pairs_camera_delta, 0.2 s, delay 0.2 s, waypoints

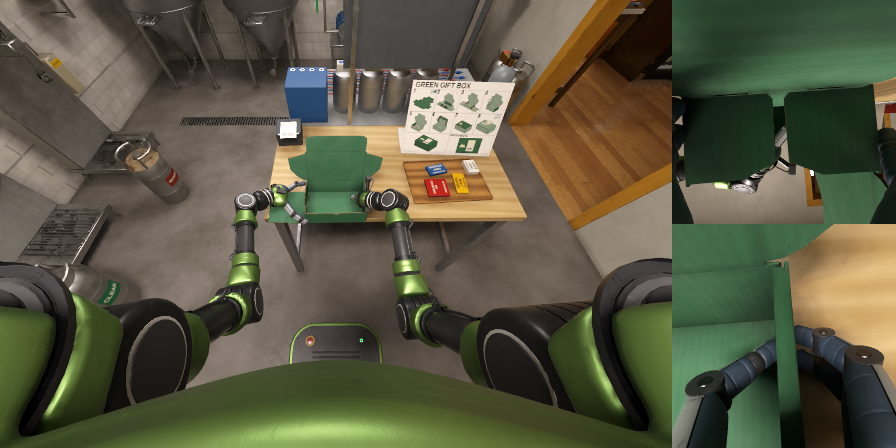R 109 -118 940, -4 -22 97, 100 -3 3, 8, tips 0 -11 145, 12 14 148, -12 14 147. L -115 -89 904, 88 16 44, 0 -94 35, 126, tips 0 87 138, 12 -85 139, -12 -87 138. Base. Camera 782, 0 -50 -87

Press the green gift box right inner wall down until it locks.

R: position x=+0 y=+2 z=+1 rotation rx=+0.2 ry=+0.2 rz=+0.0 grip=-8 thumb thumb_x=+0 thumb_y=+9 thumb_z=-5 index index_x=+0 index_y=-11 index_z=-5 middle middle_x=+0 middle_y=-10 middle_z=-5 | L: position x=+2 y=+4 z=+0 rotation rx=+0.2 ry=-0.2 rz=-0.3 thumb thumb_x=+0 thumb_y=-2 thumb_z=+1 index index_x=+0 index_y=+3 index_z=+2 middle middle_x=+0 middle_y=+5 middle_z=+3 | base forward=+0 left=+0 turn_left=+0.0
